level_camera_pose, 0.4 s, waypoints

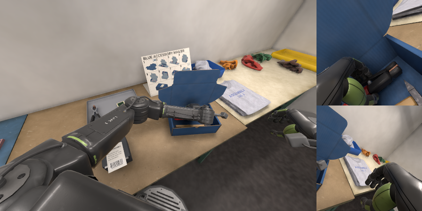R 416 335 220, 13 91 39, 28 -41 87, 29, tips 15 25 124, 21 69 125, 4 69 125, -12 69 121, -27 71 109. L 219 545 433, -1 98 19, -2 19 -98, 35, tips 15 -22 124, 22 -70 125, 4 -74 125, -13 -77 122, -27 -68 109. Base. Head 18 46. Camera 584, 0 72 69, 100 0 0
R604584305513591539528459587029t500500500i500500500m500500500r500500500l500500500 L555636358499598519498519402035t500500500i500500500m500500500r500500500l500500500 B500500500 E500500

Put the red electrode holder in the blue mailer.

R604584305513591539528459587030r500501500 L555640359499598519498519402021t502470490i499517495m500509498r500503499
